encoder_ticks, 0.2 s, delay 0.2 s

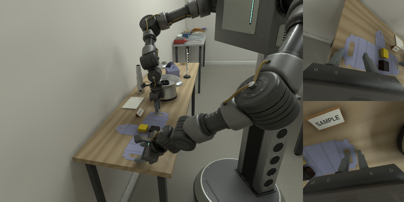R joints 75 25 -123 95 -52 -16 10, 445 -217 26, 0 0 -100, -53 -85 0, 24. L joints 56 31 -101 73 -6 -2 -84, 610 123 33, 46 -60 -66, -50 -78 37, 60. Torso joints 854. Base. Camera 664 738 576, -17 -87 -45, -97 23 -9
2906,2336,650,3133,1459,1861,2164,24,2680,2397,895,2874,1983,2021,1091,60,854,0,0,2048

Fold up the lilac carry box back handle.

2903,2333,650,3126,1460,1862,2161,24,2680,2395,895,2872,1983,2022,1091,60,854,0,0,2048
